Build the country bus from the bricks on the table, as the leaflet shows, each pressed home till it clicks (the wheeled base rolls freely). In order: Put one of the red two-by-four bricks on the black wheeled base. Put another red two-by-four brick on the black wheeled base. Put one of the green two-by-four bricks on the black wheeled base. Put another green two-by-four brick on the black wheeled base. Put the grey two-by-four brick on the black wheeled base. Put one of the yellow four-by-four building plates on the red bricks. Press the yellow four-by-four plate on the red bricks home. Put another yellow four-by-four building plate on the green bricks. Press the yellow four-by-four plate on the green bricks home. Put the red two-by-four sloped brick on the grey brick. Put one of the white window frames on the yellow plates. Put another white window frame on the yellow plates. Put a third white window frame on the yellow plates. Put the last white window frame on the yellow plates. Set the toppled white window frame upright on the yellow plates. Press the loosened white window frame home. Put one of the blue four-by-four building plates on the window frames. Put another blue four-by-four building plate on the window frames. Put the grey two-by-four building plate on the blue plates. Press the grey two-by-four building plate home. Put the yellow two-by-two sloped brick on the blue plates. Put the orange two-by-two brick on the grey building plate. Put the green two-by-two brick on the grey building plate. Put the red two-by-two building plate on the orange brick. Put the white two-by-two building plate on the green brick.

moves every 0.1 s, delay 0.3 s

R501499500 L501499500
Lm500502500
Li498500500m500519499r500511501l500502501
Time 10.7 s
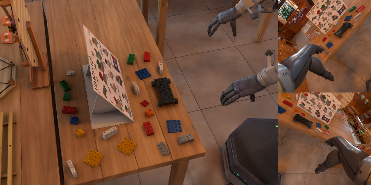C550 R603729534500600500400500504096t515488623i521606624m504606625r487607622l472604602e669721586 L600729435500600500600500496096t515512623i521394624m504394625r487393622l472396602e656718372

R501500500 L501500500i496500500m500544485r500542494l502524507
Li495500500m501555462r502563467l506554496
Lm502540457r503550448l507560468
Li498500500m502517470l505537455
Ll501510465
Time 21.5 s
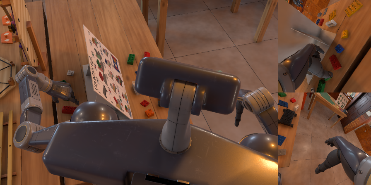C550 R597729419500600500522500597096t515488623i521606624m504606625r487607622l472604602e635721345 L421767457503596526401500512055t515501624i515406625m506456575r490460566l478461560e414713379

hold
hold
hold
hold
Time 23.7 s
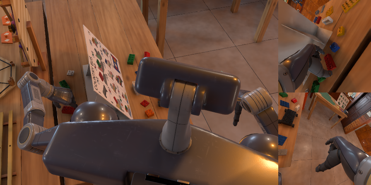C550 R594730420500600500521500598064t515493624i515600625m506544575r490540566l478539560e635721346 L420775457503597526401500511044t515494624i515414625m506456575r490460566l478461560e417716379

R452521507501492500500t500499499e484507524 L501504499t501492500i501510500m500500497r500500498l501500498
R452520506501492500500t500509501i500489501m500500499r500500499l500500499e482507524 L500501499t501489500i501510500r500500497l501500497
R452520505500492501500t500502500i499500500m500500499r500500499l500499500e480506524 Lt501488499i501511499m500500497
R452521505500492501500m499500500e479505524 Lt501487499i501512499m500500497r500499498l500500498
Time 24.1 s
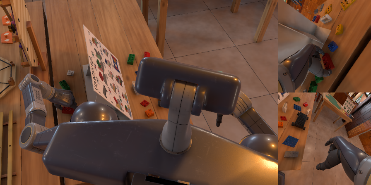C550 R575739423500600499509501600056t515497625i515594625m506543575r490540566l479539560e628725357 L421778457503597526401500511040t515492624i515417625m506456574r490460566l479461559e418717380

R453521506501492500500i500506499m500500501e478504523 L500499499t501486499i501513499r500499498l500499498
R453521506501492500500r500500501e476503522 L500496499t501485499i501514499m500500498r500499498
R453521506500492501500l500501500e475503521 L500490499t501484499i501516498
R453522506500492501500e474502520 L501481499t501483499i501517498m500500499r500500499l500500499e494493497
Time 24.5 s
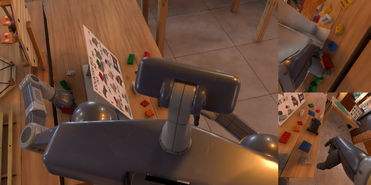C550 R556747425500600499498501600052t515501625i515592626m506543574r490540566l479539560e621727366 L421778457503596526401500511039t515491624i515418625m506456570r490460563l479461557e418717380

R454522506501492501500e473501519 L501470499500498500500t502481499i502518498m500500499r500500499e491491494
R455523505501492501500e473501518 L502459499500496500500e491490492
R459524505501492500500e474500515 L502451499500493500500t502479498i502520498m500500499r500499498l500500499e491490491
R465523505501493501500e477500511 L503447499500490500500t501478497i501521497m500500499e491489490
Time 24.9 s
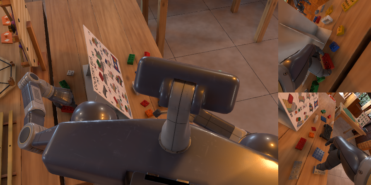C550 R535757429500600499486501599054t515500625i515594625m506543575r490540566l478539560e610728376 L420774457503597526401500511039t515491624i515418625m506456568r490459561l479460555e416716379

R475521504501494501500 L504446499500487500500t501477497i502523497m500500498l500499499e491489491
R487517502 L506445499500486500500t501476497i502524496e491488492
R495511500500499501500 L507445500500486500500t501475497i502525496m500499499e491485495
R499505499 L508445500500485500500t501474496i502526495m500499499r499500499l501500499e491483497
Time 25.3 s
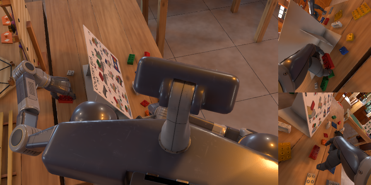C550 R517768431501600500475501597054t515500625i515594625m506543575r490540566l478539560e599727383 L421754457500596526400500501039t515491625i515418625m506456567r490458559l478460554e412711374

L509446500500485499500t501472496i503527495e492482499
L511446500500485499500t502471495i504528494m500500499r500499499l500500499e492480502
L515447501500485500500e492477504
L519448502500485500500t501469494i503530493m500500499r500499499
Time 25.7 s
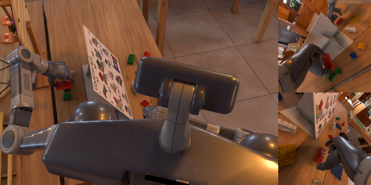C550 R513773432500600500472500596054t515500625i515594625m506543575r490540566l478539560e596728383 L423730457494597525402499479039t515490625i514418625m506456565r490458559l478459553e408705371

L524451502500485500500t502468494i503531493l500499499
L530454503500485500500t502467494i503532493m500500499r500500499
L538462504501485500500t502466493i503533492r500500499e498473514
L546473505501485500500e500474516
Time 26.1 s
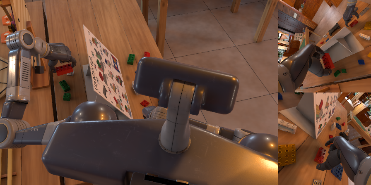C550 R513773432500600500472500596054t515500625i515594625m506543575r490540566l478539560e596728383 L429707458489597523410500457039t515490625i515418625m506455564r490457558l478459552e405695373

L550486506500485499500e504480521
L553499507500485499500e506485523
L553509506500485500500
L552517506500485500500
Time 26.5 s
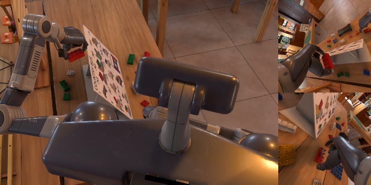C550 R513773432500600500472500596054t515500625i515594625m506543575r490540566l478539560e596728383 L445691460483596521422500438038t515490625i515418625m506455564r490457557l478458551e404684379

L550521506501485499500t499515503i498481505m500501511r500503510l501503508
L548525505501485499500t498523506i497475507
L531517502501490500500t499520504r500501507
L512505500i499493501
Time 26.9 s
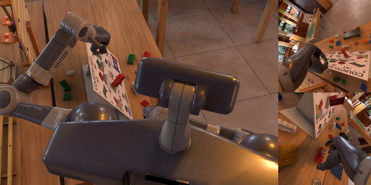C550 R513773432500600500472500596054t515500625i515594625m506543575r490540566l478539560e596728383 L467694463479596516437499422000t517460619i518448619m506456563r490457557l478458551e408678390

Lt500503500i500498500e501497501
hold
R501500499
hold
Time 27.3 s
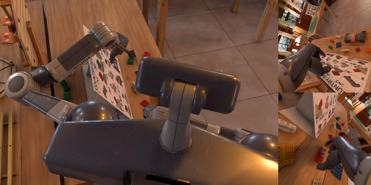C550 R513773432500600500472500596054t515500625i515594625m506543575r490540566l478539560e596728383 L481701465477596514449500414028t515483624i515423626m506457574r490460566l479461559e413676400

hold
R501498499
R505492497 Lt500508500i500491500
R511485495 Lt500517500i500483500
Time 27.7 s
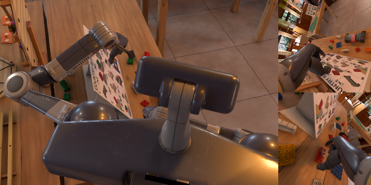C550 R513773432500600500472500596054t515500625i515594625m506543575r490540566l478539560e596728383 L480701465477596514449500414029t515484624i515423625m506457574r490460566l479461559e413676400

R524483491
R536484486e530502482 L502498498
R545486482e537501475 L509494496500501500500
R549488481e539500469 L517490492500503500500
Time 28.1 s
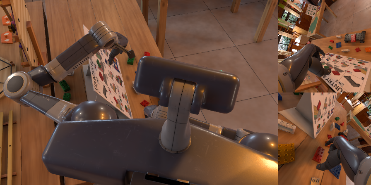C550 R516769431500600500472500596054t515500625i515594625m506543575r490540566l478539560e601728380 L480701465477596514449500414047t515495625i515410626m506457574r490460566l479461559e413676400

R550490481e539498464 L524492483500505500500
R550491480e539494462 L530496473500506500500
R551491480e539489460 L534501465500508500500
R551492481e538484457 L536507462500509500500
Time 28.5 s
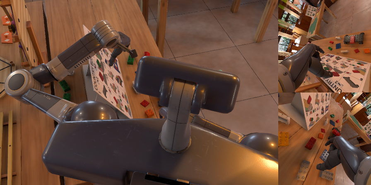C550 R533764425500600500472500596054t515500625i515594625m506543575r490540566l478539560e613729371 L484699464478597514447500415055t515501624i515406625m506457574r490460566l479461559e414675402

R551492481e536478455 L535512462500509500500
R551493480e533473452 L535517464500509500500
R550493480e529468450 L535521467500509500500
R549493481e524465450 L535525471500508500500
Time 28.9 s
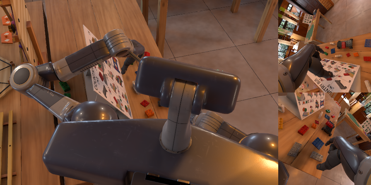C550 R555760417500600501472499596054t515500625i515594625m506543575r490540566l478539560e630725352 L498700450480596517438501421055t515501624i515406625m506457574r490460566l479461559e418673406

R545493483e518465454 L535530478499508500500
R539494485e512467460 L534535487499509500500
R529496489e507473472 L530539501500509500500
R518497493e504481482 L525540514500509499500
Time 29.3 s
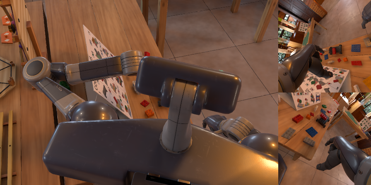C550 R579757407500600500472500596054t515500625i515594625m506543575r490540566l478539560e644708325 L515711435482596520427500431055t515501624i515406625m506457574r490460566l479461559e430675417

R509498496 L517539526500509499500
L511536535500509499500
L506533540500509499500
L503530543501509500500e499510498
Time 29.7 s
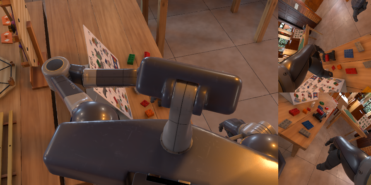C550 R590755403500600500472500596054t515500625i515594625m506543575r490540566l478539560e646700316 L527726436484596521420500440055t515501624i515406625m506457574r490460566l479461559e436682421

L500528545501509499500e502505500
L498527545500509499500
L496528545501508499500
L495528545501508499500
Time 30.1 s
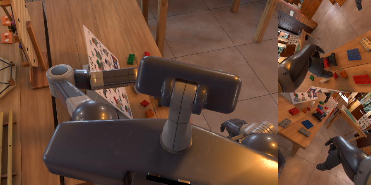C550 R591755403500600500472500596054t515500625i515594625m506543575r490540566l478539560e646699316 L531741452487597522412499452055t515501624i515406625m506457574r490460566l479461559e437689420

L494527539501507499500
L495525531501506499500
L496521519501504499500
L497516509500502500500e507507501
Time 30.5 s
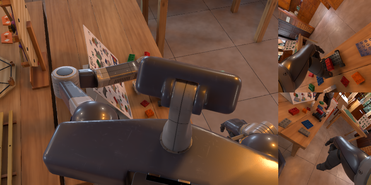C550 R591755403500600500472500596054t515500625i515594625m506543575r490540566l478539560e646699316 L531754471490597524407499464055t515501624i515406625m506457574r490460566l479461559e440692421

L498508502
hold
hold
hold
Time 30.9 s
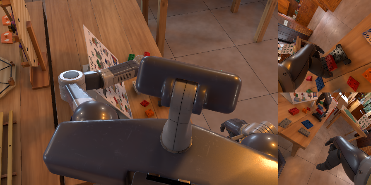C550 R591755403500600500472500596054t515500625i515594625m506543575r490540566l478539560e646699316 L530764481492597524405500470055t515501624i515406625m506457574r490460566l479461559e444697422

hold
hold
L499499500
R499499499
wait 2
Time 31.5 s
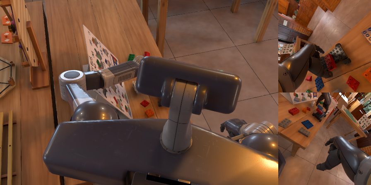C550 R591755403500600500472500596054t515500625i515594625m506543575r490540566l478539560e646699316 L530764481492597524405500470055t515501624i515406625m506457574r490460566l479461559e445697422

hold
L499505499501500499500t500492500i500508500
L498510498t500488500i500511500
L498511498t500489500i500511500
L499509499t500489500i500509500
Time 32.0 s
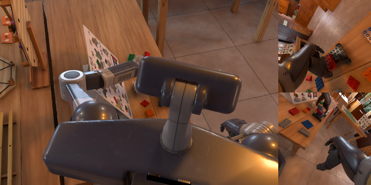C550 R591755403500600500472500596054t515500625i515594625m506543575r490540566l478539560e646699316 L530764481492597525405500470054t515501624i515406626m506457574r490460566l479461559e445697422

L500506499t501493500i501508500m500500499
Lt502480498i502520498m500500497r500500497l500500498
L500502499t503468494i503532493l501500497
Lt503467494i503532493m500500497r500500497
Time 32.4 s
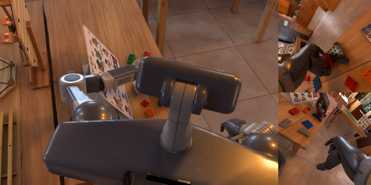C550 R591755403500600500472500596054t515500625i515594625m506543575r490540566l478539560e646699316 L529768481493597525405501470040t514491624i515416625m506457574r490460566l479461559e445700421

Lt504465493i504534492m500500497r500500497l501499497
Lm500500497r500500497
L499499499m500500497r500500497l500500498
L499495499m500500497r500500497l500500498
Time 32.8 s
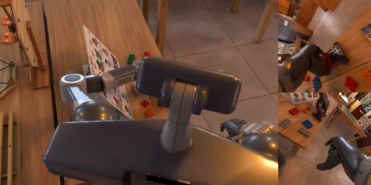C550 R591755403500600500472500596054t515500625i515594625m506543575r490540566l478539560e646699316 L529769481493596525405501470038t514490624i514418625m506456571r490460563l479461557e445700421

L500488499
L500480499500498500500t502465492m500500497r500499498l500499498e497487503
L500472498500494500500e497482505
L500466497500489500500e497480505
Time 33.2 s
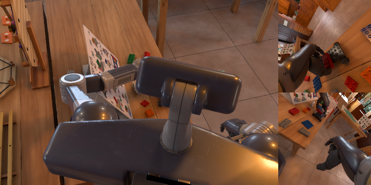C550 R591755403500600500472500596054t515500625i515594625m506543575r490540566l478539560e646699316 L529767481493597525405500470038t516490625i516418625m506456567r490460559l479460553e445700421

L501460497500485500500m500499498r499499499l500499499e498478505
L501456496500483500500e501477506
L502455495500482500500e504476507
L502455495500482500500t503466493r500499499e506475507
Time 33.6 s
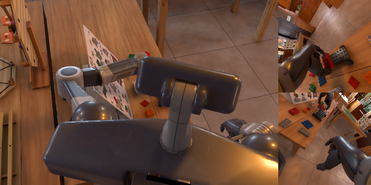C550 R591755403500600500472500596054t515500625i515594625m506543575r490540566l478539560e646699316 L529755480490597524409501459038t515490624i516418625m506456564r490459557l479459552e443693422

L503454494500482500500e509476507
L503454493500481500500e514474508
L502455493500481501500e515472507
L502459492499482501500e516473506
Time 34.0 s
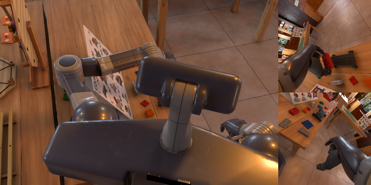C550 R591755403500600500472500596054t515500625i515594625m506543575r490540566l478539560e646699316 L530732478483597520425501434038t515490624i516418625m506455563r490458556l478459551e444680425

L503476490499482500500
L504498489500482500500
L503521492500482500500
L501538496500482500500
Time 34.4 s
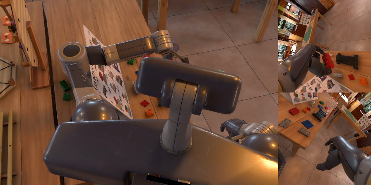C550 R591755403500600500472500596054t515500625i515594625m506543575r490540566l478539560e646699316 L531717475479597515444500417038t515490624i516418625m506455563r490458556l478459551e449671427

Re499500501 L499545498500481500500e521519505
L499545499500481500500e521520504
L500544499500482500500e523523503
L500545498500482501500e522526501
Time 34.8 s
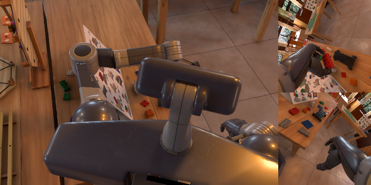C550 R591755403500600500472500596054t515500625i515594625m506543575r490540566l478539560e646699316 L532728473476597508469500405038t515490624i516418625m506455563r490458556l478459551e457673430

L500544499500482500500e524525500
L500543500500483500500e523524498
L499538500501484500500e522522497
L498531499501486500500
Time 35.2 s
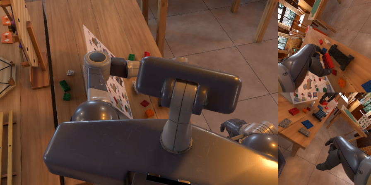C550 R591755403500600500472500596054t515500625i515594625m506543575r490540566l478539560e646699316 L532748472474597500496500400038t515490624i516418625m506455563r490458556l478459551e466683431

L499523499500491500500
L500516499500495500500
L499508499
L499502499
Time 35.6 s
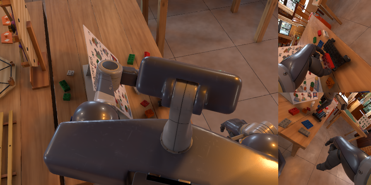C550 R591755403500600500472500596054t515500625i515594625m506543575r490540566l478539560e646699316 L532764472474596495519500402038t515490624i516418625m506455563r490458556l478459551e475693430

hold
hold
L499501500
L500503500500500501500
hold
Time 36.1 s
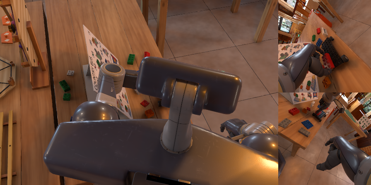C550 R591755403500600500472500596054t515500625i515594625m506543575r490540566l478539560e646699316 L532767472474596494522500402038t515490624i516418625m506455563r490458556l478459551e477695429

L499501499
L499502499
L499504499
L499506499501500500500
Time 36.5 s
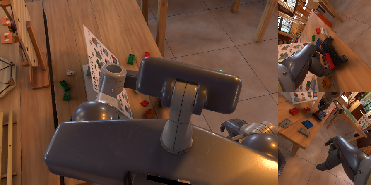C550 R591755403500600500472500596054t515500625i515594625m506543575r490540566l478539560e646699316 L533768472473596494522500402038t515490624i516418625m506455563r490458556l478459551e478696429

L499509498
L499512498
L499513498
L498512498
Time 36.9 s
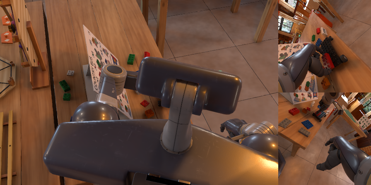C550 R591755403500600500472500596054t515500625i515594625m506543575r490540566l478539560e646699316 L532769473473596496522502402038t515490624i515418625m506455563r490458556l478459551e479697429

L498511498498500499500
hold
hold
hold
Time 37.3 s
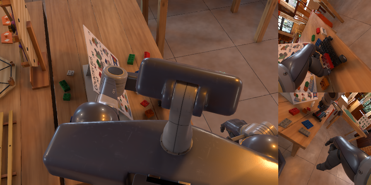C550 R591755403500600500472500596054t515500625i515594625m506543575r490540566l478539560e646699316 L533770473473596496522502402038t513490624i515418625m506455563r490458556l478459551e479697428

R490501503 L498505497t503474496i503526496
R479502507 L498500497t501491500i501509500e499496501
R468504512 L498500498t500501500i500499500
R460505514 L498501498499500500500t500502500i500498500
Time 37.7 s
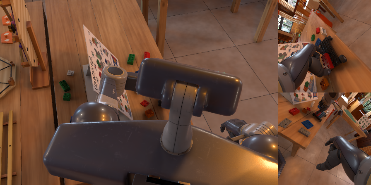C550 R590755403500600500472500596054t515500625i515594625m506543575r490540566l478539560e646699316 L533770473474596495522501403038t513490624i515418625m506455563r490458556l478459551e479698428

R453505515 L499500498t500502500i500497500
R450505516 Lt500503500i500496500
R449506517e472530552 L499496499t500510500i500489500m500501505r500500503l500501501
R450507518e468526550 L499493499t500508500i500492500m500502507r500501504l500502505
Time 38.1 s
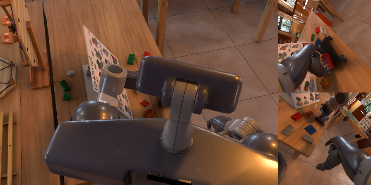C550 R576757409500600499472500596054t515500625i515594625m506543575r490540566l478539560e643710329 L532770472474596494522500403042t514492624i515415625m506455563r490458556l478459551e479696429

R450507518501500500500e464522546 L499487499t501505500m500502507r500500505l500501504
R449508517e462517543 L497480499500501500500m500500506r500500504l500501503
R449508516e461512540 L491470499500503498500m500499504r500500503l501500502
R449508517e460507538 L484463497500506497500m500499503
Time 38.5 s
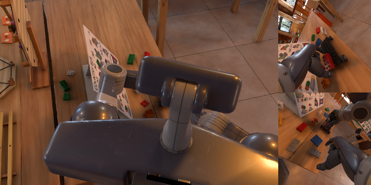C550 R554760417500600499472501596054t515500625i515594625m506543575r490540566l478539560e631724351 L533768472474596494522500402054t514501624i514406626m506457569r490458560l478460554e479696429

R449509517e460503535 L476458496501509496500r500500502l501500502
R451511517e461499532 L471457495501510496500l500500502
R457512516e465497526 L469457495500511495500
R464513513e471497519 L470458495500512495500r500501501l500500502
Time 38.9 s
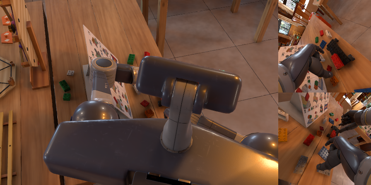C550 R532764425500600499472501596054t515500625i515594625m506543575r490540566l478539560e614729369 L528754472476597496515499401055t515501624i515406625m506457574r490458563l479460557e471690430

R477514508 L469458495500511495500
R489513504 L469458495499511495500r500501501
R497508502 L469458495499512495500r500501501e456482475
L469458495499512496500
